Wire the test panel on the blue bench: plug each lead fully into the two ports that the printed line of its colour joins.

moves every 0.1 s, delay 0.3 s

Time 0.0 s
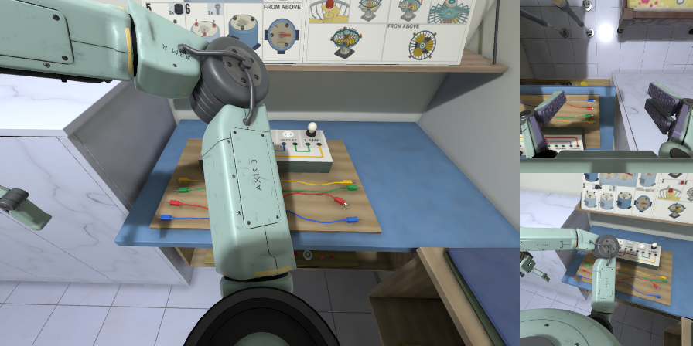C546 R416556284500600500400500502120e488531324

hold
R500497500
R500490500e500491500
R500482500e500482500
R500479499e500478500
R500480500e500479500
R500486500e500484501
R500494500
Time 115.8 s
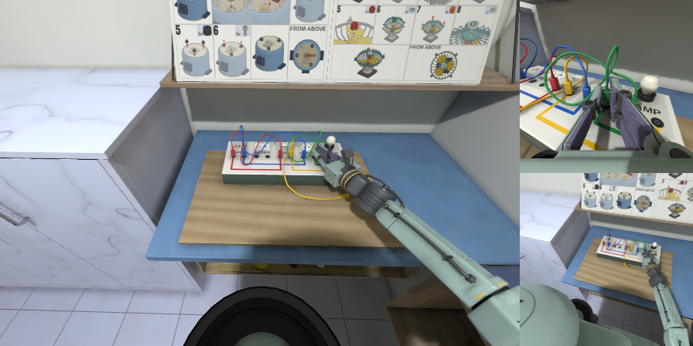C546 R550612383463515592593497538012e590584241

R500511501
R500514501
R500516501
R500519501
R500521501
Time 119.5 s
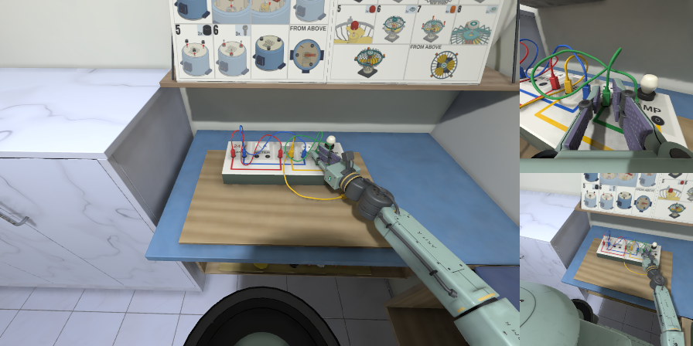C546 R550613383463511592592497538020e589593239

R508474482499490490500
R506466487498488487500
R503461493498487486500
R500462497498487486500
R500465499499487487512
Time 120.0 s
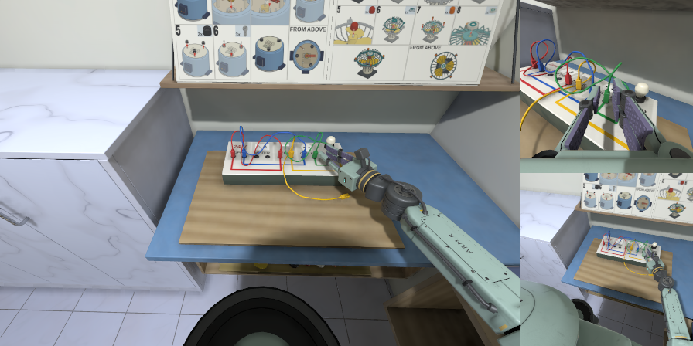C546 R554604373454518587586486549020e589581231

R501475498499487487500
R503484497498487486500e495472514
R505492495498487487500e496479514
R506496492498486487500e497485513
R507500491498487486500e497487511
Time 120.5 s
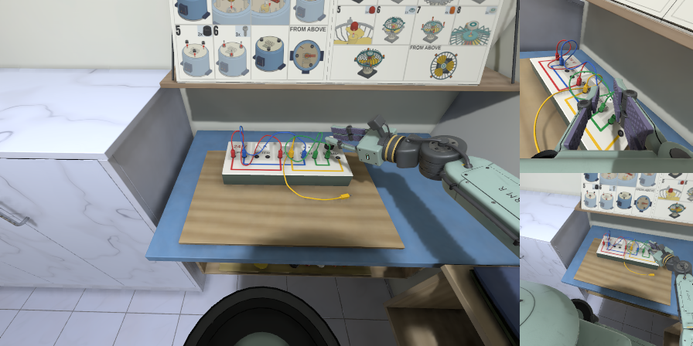C546 R555587371441535573566468568026e588558236

R507500491498488486500e496485510
R506500491497489486500e495485509
R506500490495491485500e496488509
R506500491493492484500e497491509
R505499491492493483500e497492509
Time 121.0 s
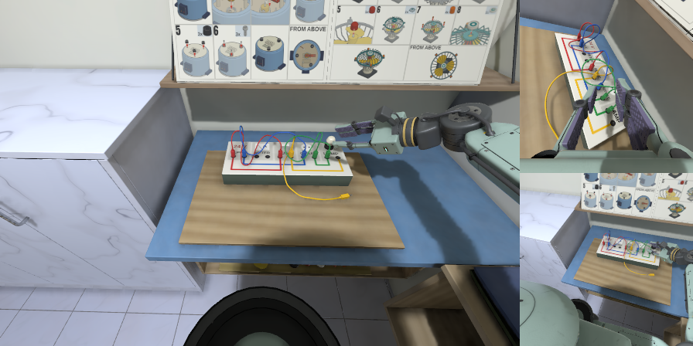C546 R558585367437553557538458582032e586549242

R505500491492494484500e498495509
R505500491492494484500e498496509
R505501492493495484500e499497510
R504501492493495483500e499498510
R503501491492494483500e500501512
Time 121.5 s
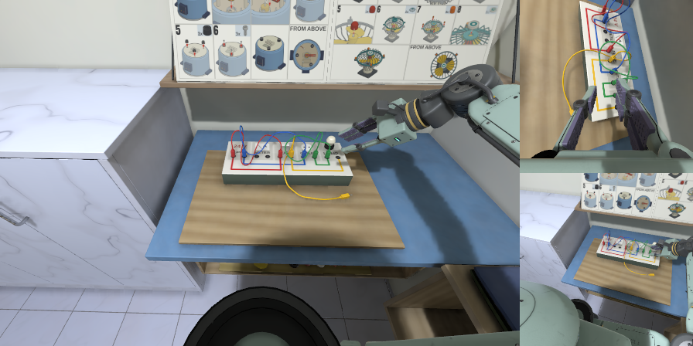C546 R561585362448575541516461591032e584544247

R504501490492494483500e500501513
R504505491492494484500e500502513
R504510491492495484500e502508514
R504520491492495483500e503511513
R504528491492494483500e500503510
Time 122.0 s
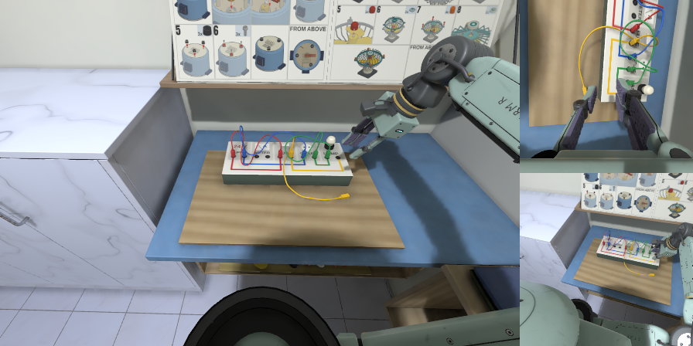C546 R564585357474593524494474596032e584543253

R503536492492494485500e498498509
R502539493493495486500e500504510
R501538495495497488500e504516511
R500534498496498492500e505518510
R500524499498498496500
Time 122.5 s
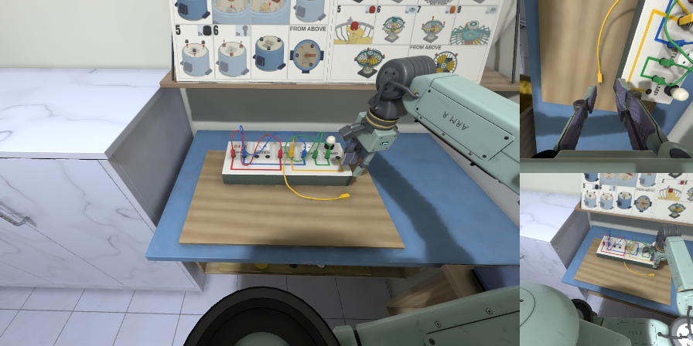C546 R566599352501600508478492597032e584546259

R500515500499499498500
R500507500
hold
hold
hold
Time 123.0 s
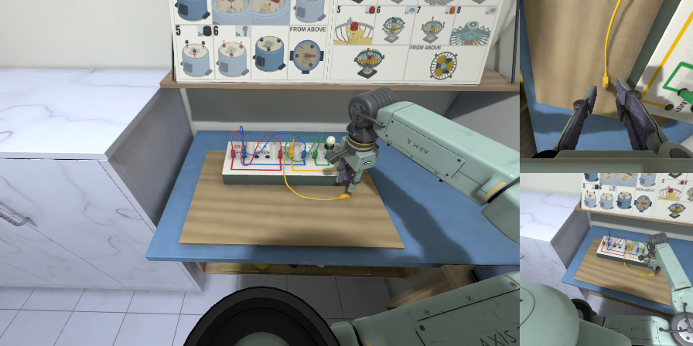C546 R566614351512599503475500597032e586552263

R500504499500500500492
R500509499
R499516499500499500500
R499520499
R500522498
R500520499
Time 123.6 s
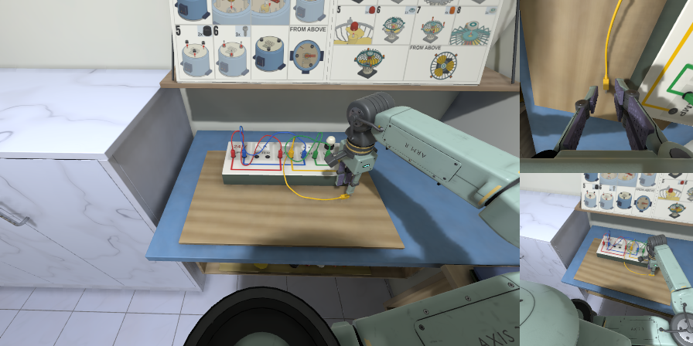C546 R566616351512599503475500597024e586553263

R500516499
R499513500
R500509500
R500505500
R500502500
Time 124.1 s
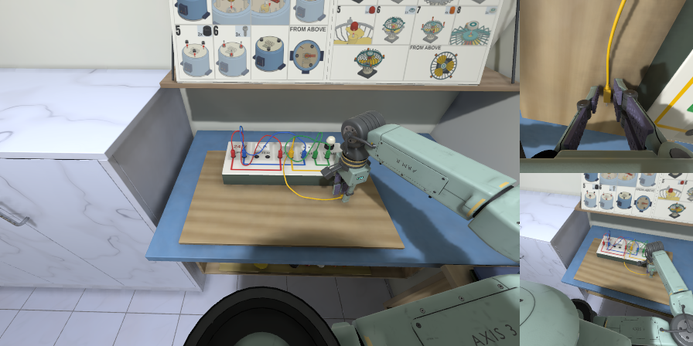C546 R566626350512599503474500597024e587558263

R500502500500500500476
hold
hold
hold
hold
hold
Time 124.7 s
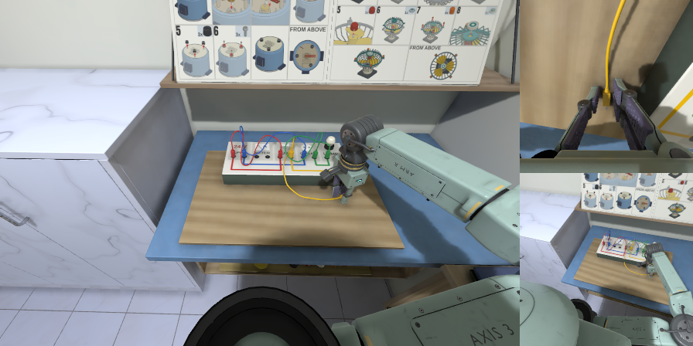C546 R565629351512599504474499596022e587559263

hold
hold
R501500499
R501496498
R500491499
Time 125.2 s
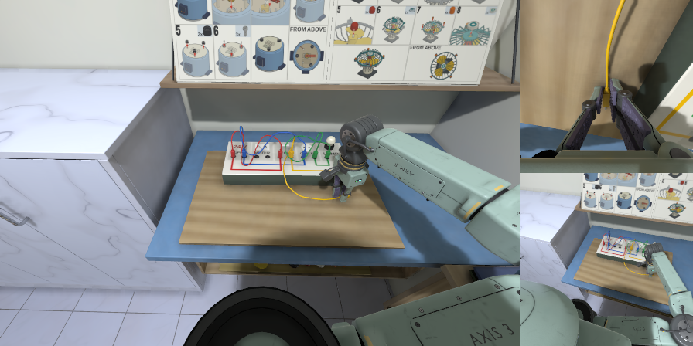C546 R565629351512599504474499596012e587559263

R500483500500500501500
R500476500500500502500
R501468500500501505500
R501463500501502508500
R502460501501502513500
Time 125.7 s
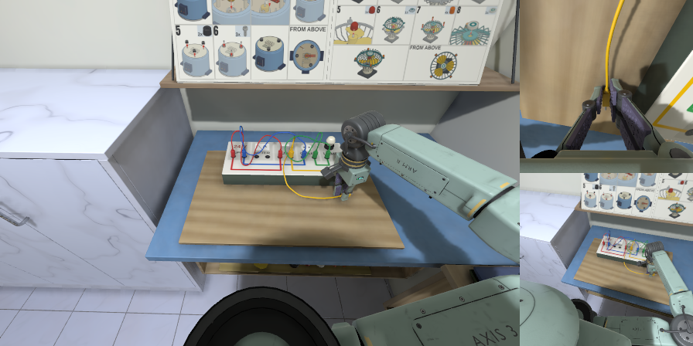C546 R565626350512599503474500597012e587558263

R503458500501503516500
R503457500501504519500
R502457500502504519500
R503459500502504519500
R503459500502504520500
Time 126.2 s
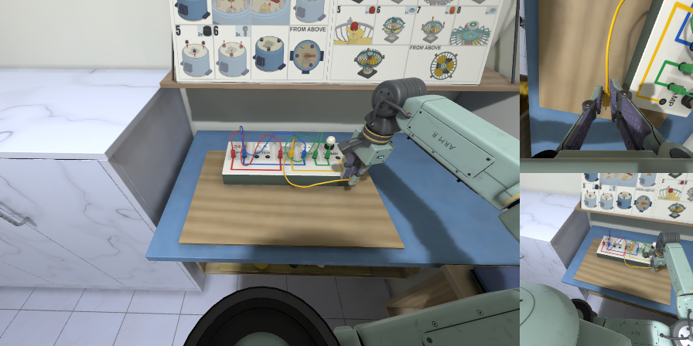C546 R566605350493600505478494597012e587554259

R503466500501504519500
R503473501501504519500
R503483502502504519500
R503491503502505518500
R503497507503508516500
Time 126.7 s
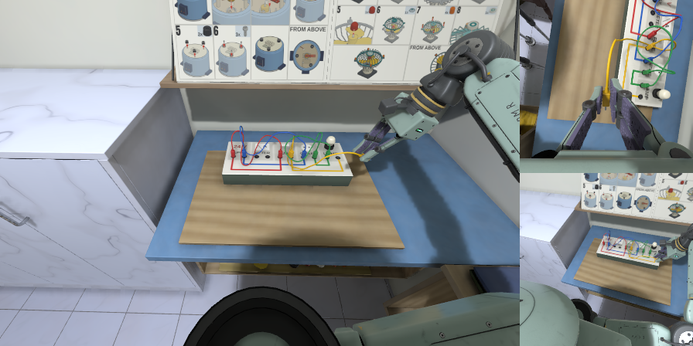C546 R568584350462592510488484598012e587556259

R502500513504511514500
R501501518504513512500
R501500521505515510500
R501500522505517509500
R501500523505517509500
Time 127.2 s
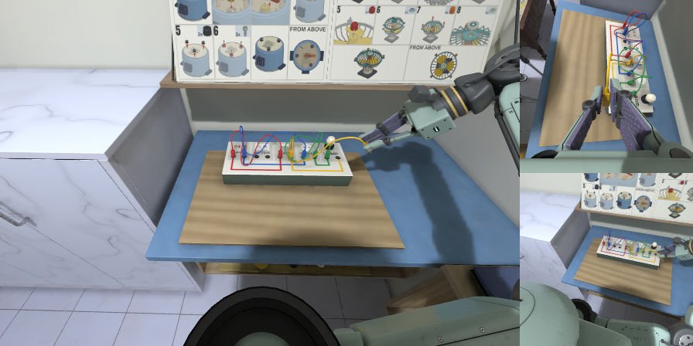C546 R569578353435573522508478597012e589565258

R501501524506517509500e502512490
R500501523506517509500
R501500522505517509500
R501500522505517509500
R500501522505517510500
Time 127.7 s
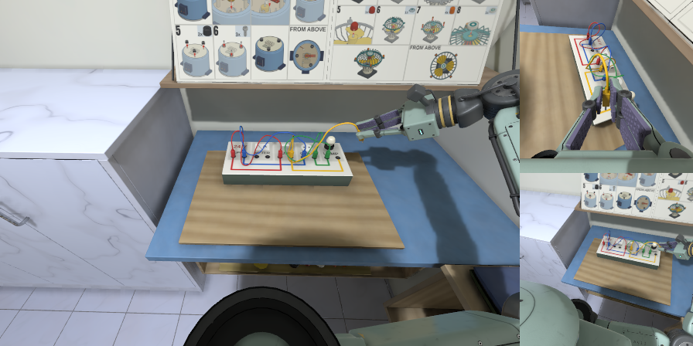C546 R570578366434558547540474588012e590573254

R500502521505517509500
R500501518505517509500
R501500514506517509500
R500501509506517509500
R500503504505517509500
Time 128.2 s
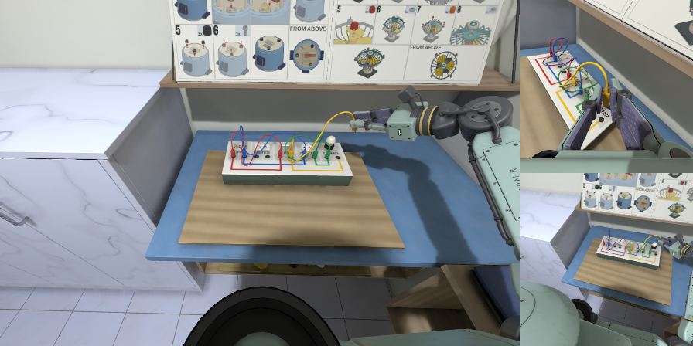C546 R570578378444542571569477568012e590580249

R500508501505516509500
R500515500505516509500
R499524500505516509500
R498532499505516509500
R498537499504515508500e495432503
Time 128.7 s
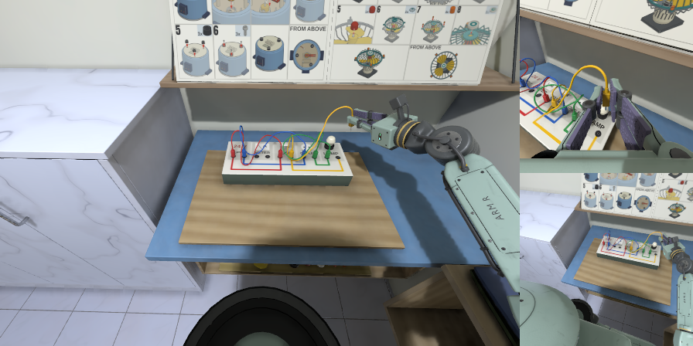C546 R570579382464525590590485541012e590582239

R500539498503513507500e494438518
R504536499502510504500e497470519
R503531499502506503500e500495516
R501521500e502506508
R499512501e502507504
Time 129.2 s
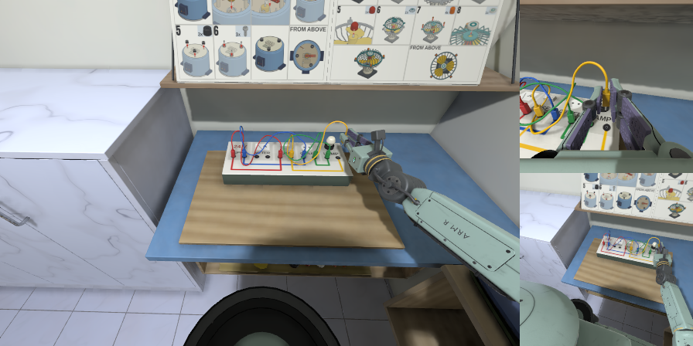C546 R569597382487514598599498513012e588560237

R500506500e501504501
R500502500e500501501
hold
hold
R500500500
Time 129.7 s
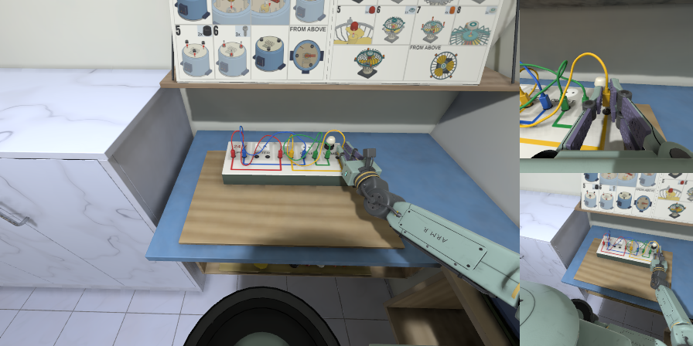C546 R570608382492512599600500508012e589561241

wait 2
R500501501499500499500
R500502503497500499500
R500503504497500498500
R500505503
R500506501
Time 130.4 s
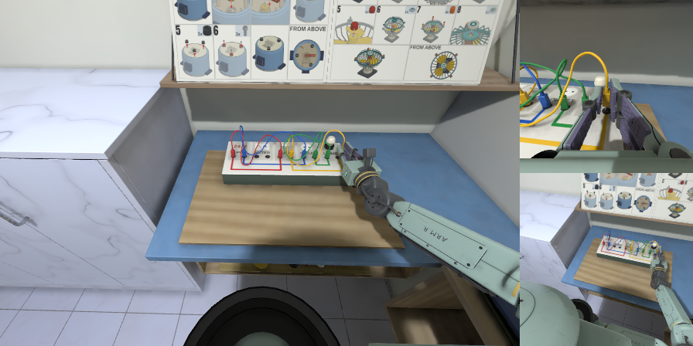C546 R570608382492513599600500508012e589560241

R500506500
R500506500
R500506500
R500507500
R500508500
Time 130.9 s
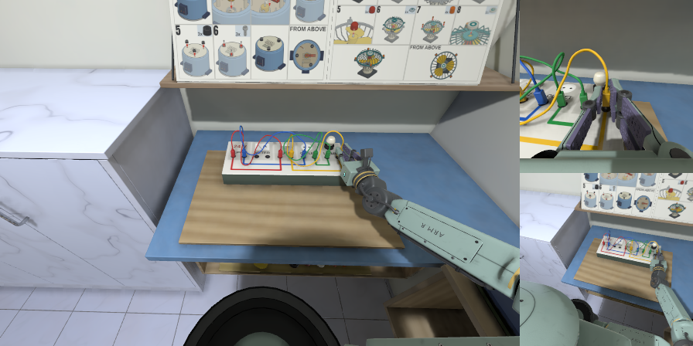C546 R570610383492515599600498508012e588559244

R500509500
R500510500
R500510500
R500512501
R500515501
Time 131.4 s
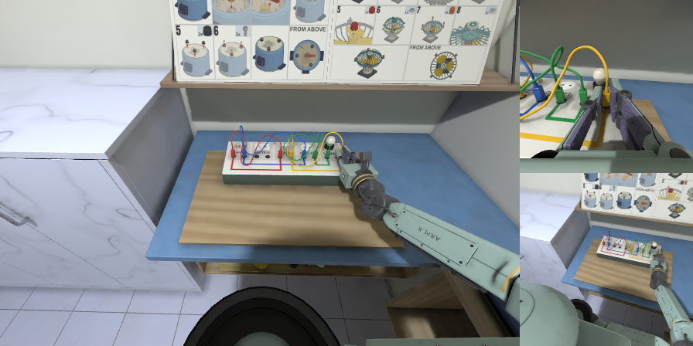C546 R570613383492514599600498508012e589562244

R500517501496500501500
R500520501
R500522501
R501503502500500500500
R501503502499500500500
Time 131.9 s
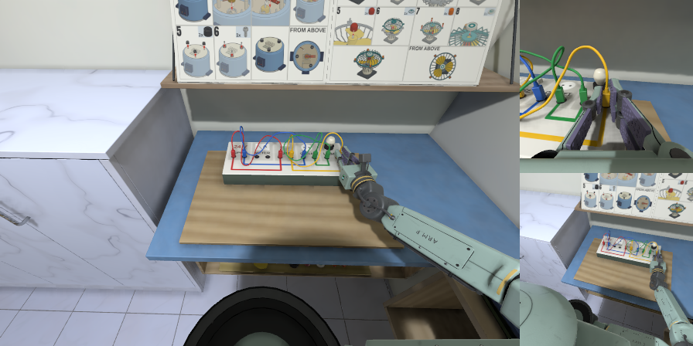C546 R570613383492511599600497508012e590565244

hold
hold
hold
hold
R500501501
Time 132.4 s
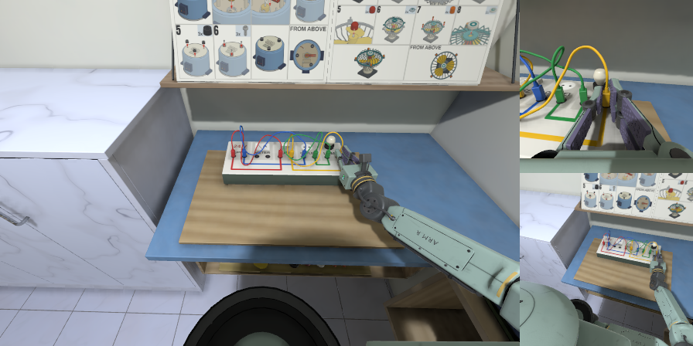C546 R570613383492511599600497508012e590565243

R500499501
hold
hold
R501499501500500500510
R501499501500500500508
hold
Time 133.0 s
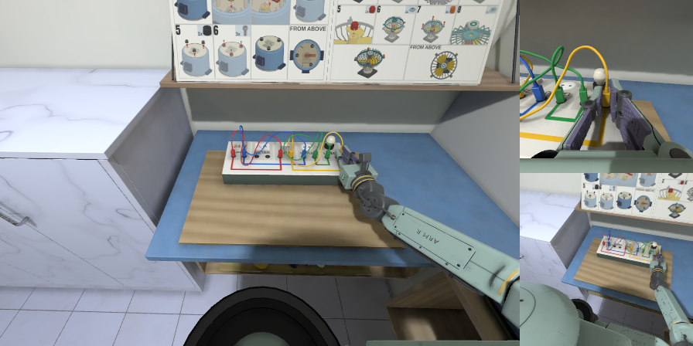C546 R570613383492512599600497508012e589564243

hold
hold
hold
Re501507496
Re502521491
Re502531487
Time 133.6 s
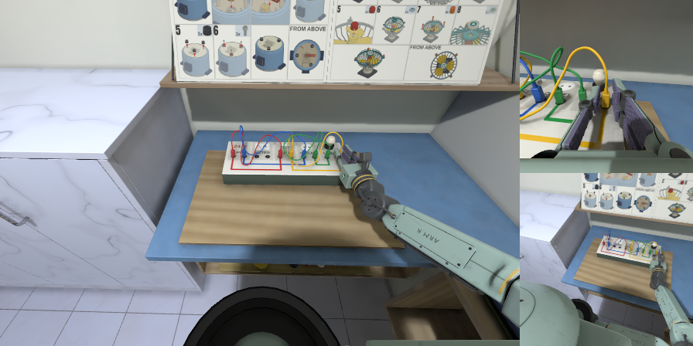C546 R570612383492512599600497508020e589564243

Re501533487
Re500528488
Re499524492
Re499521492
Re498521495
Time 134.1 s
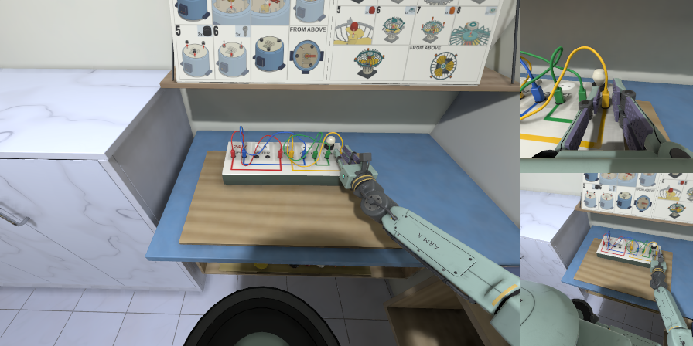C546 R570613383493512599600497508020e590575239

R499500498
R500498494
R501497488499500500500
R502493482498500500500
R502485478496500500500
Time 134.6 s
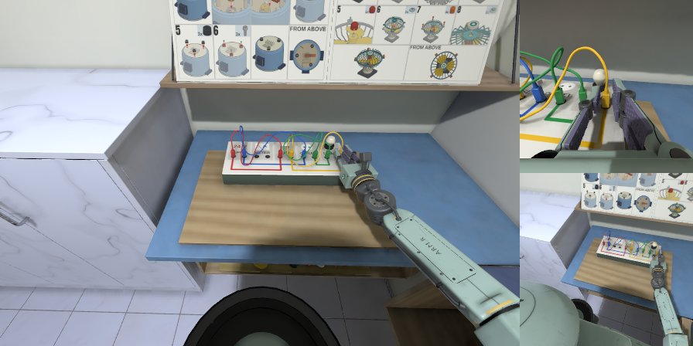C546 R570612383492512599600497508020e589585235

R502475477493500499500
R502467478491500499500
R501463481490499499500
R501469487492499500500
R500484494496500500500e491477496
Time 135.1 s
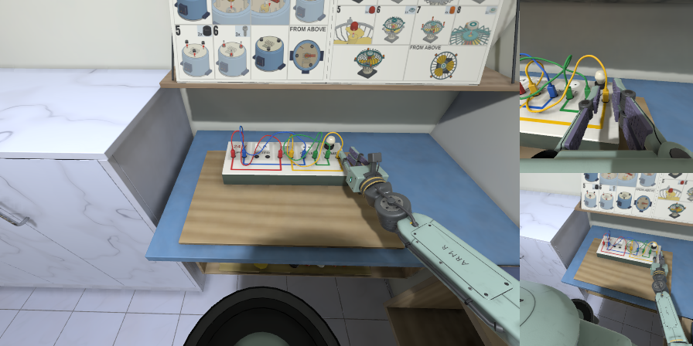C546 R571605373493518598600497508020e588570227

R500497499e500503497
Re503510497
hold
Re502509498
hold
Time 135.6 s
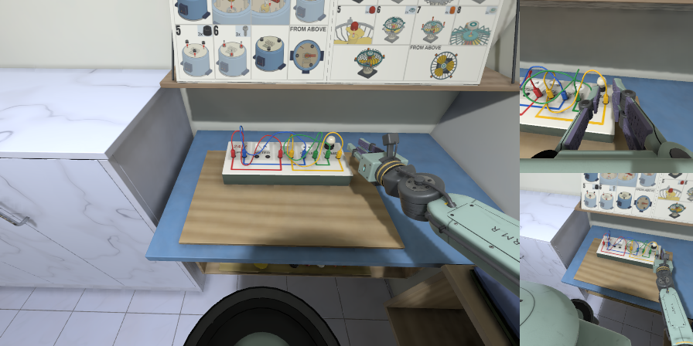C546 R571594367493529595600498508020e582548222

Re502509498
hold
Re502510498
hold
Re502511499
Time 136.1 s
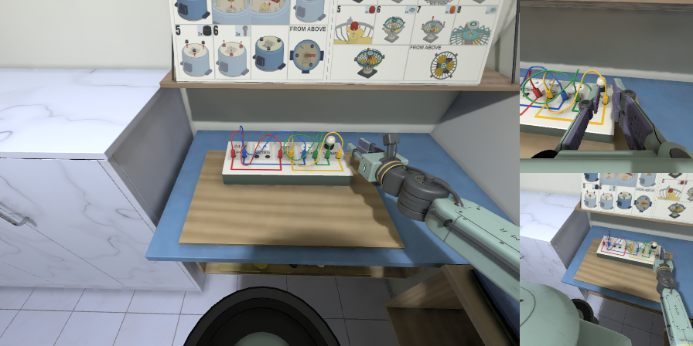C546 R571593367493529596600498508020e583552221

Re503515496
Re503516497
Re503517496
Re503521496
Re503527496
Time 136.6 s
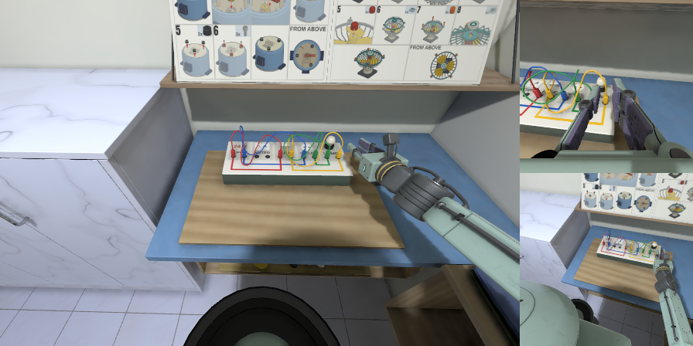C546 R571593367493529596600498508020e584558220

Re503532498
R500494498499500500530e500511498
R500483492496500499500e493465495
R501478489494500499500e488442494
R500483492495500500500e489456496
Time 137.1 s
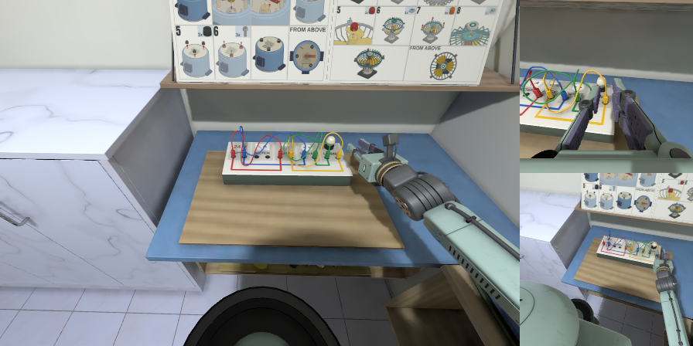C546 R571594367493529596600498508020e586571219

R501491496e494480498
R500497499499500500500
hold
hold
hold
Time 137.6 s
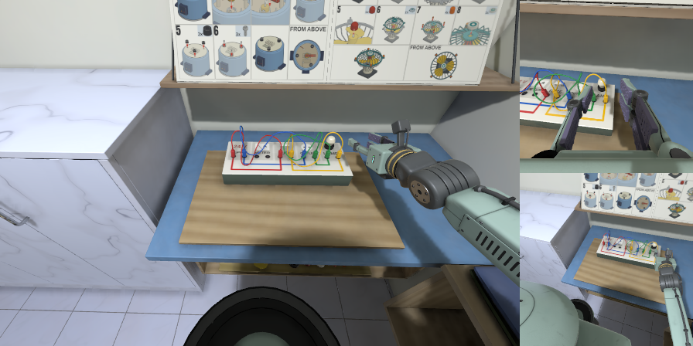C546 R571586363493535593600498508045e581553216

hold
hold
hold
hold
hold
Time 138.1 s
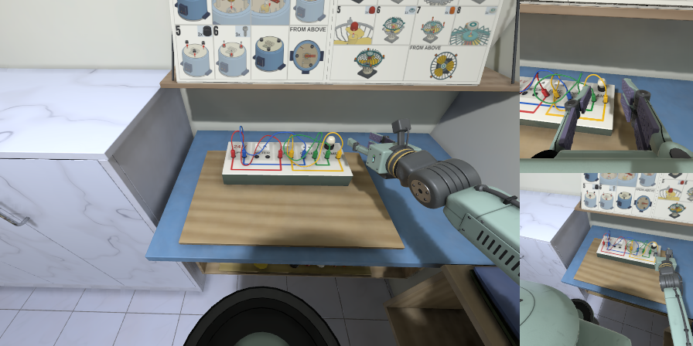C546 R571586363493536593600498508050e581553216

hold
hold
hold
hold
hold
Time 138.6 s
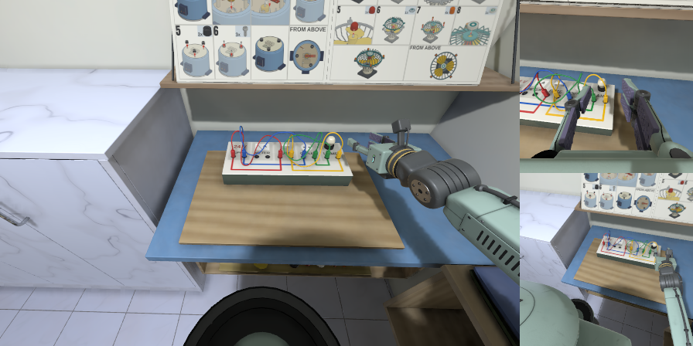C546 R571586363493536593600498508050e581553216

done
